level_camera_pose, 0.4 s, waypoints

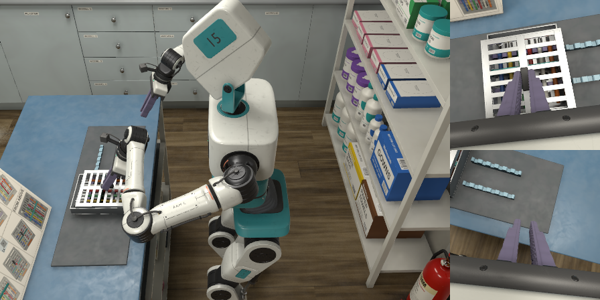R -296 1150 1388, -46 88 -8, -16 0 99, 18. L -395 1219 1074, -50 87 -2, -3 0 100, 13. Base. Camera 1299, 1 70 72, 100 -2 0
R426788597454588492484500599018 L401805518450587498497500600013 B500500500

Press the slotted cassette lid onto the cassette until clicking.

L400805519449586499498499600000
